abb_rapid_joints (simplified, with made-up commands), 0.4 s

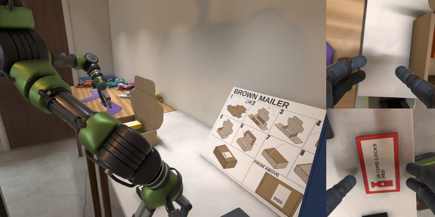R joints 67 -4 73 44 -50 103, 276 -525 810, 2 0 -100, -97 23 -2, 69, tips 0 -43 145, 12 42 147, -12 43 147. L joints 11 -8 90 48 -87 63, 438 181 901, 23 -13 -97, -11 -99 10, 40, tips 0 29 145, 12 -28 147, -12 -28 147. Torso joints 830. Base. Camera 70 -806 1222, 56 76 -32, 81 -59 -1
T_ROB_R: MoveAbsJ [66.9,-4.5,72.6,43.7,-50.3,102.6], v10, fine, tool0;
T_ROB_R: g_MoveTo 68.8;
T_ROB_R: Set_thumb [0.0,-43.1,145.5];
T_ROB_R: Set_index [11.5,42.5,146.8];
T_ROB_R: Set_middle [-11.5,43.1,146.8];
T_ROB_L: MoveAbsJ [10.6,-7.8,89.6,47.8,-86.7,63.2], v10, fine, tool0;
T_ROB_L: g_MoveTo 39.8;
T_ROB_L: Set_thumb [0.0,29.2,145.2];
T_ROB_L: Set_index [11.5,-27.6,146.6];
T_ROB_L: Set_middle [-11.5,-27.9,146.7];
Set_torso [829.6];
Set_base [0.0,0.0,0.0];

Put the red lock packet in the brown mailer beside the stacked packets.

T_ROB_R: MoveAbsJ [66.9,-3.7,70.3,44.7,-49.0,101.0], v30, fine, tool0;
T_ROB_R: g_MoveTo 54.4;
T_ROB_R: Set_thumb [0.0,-35.3,145.5];
T_ROB_R: Set_index [11.5,34.7,146.8];
T_ROB_R: Set_middle [-11.5,35.4,146.8];
T_ROB_L: g_MoveTo 40.3;
T_ROB_L: Set_thumb [0.0,29.4,145.3];
T_ROB_L: Set_index [11.5,-27.7,146.6];
T_ROB_L: Set_middle [-11.5,-28.3,146.7];
Set_base [0.1,0.1,0.0];
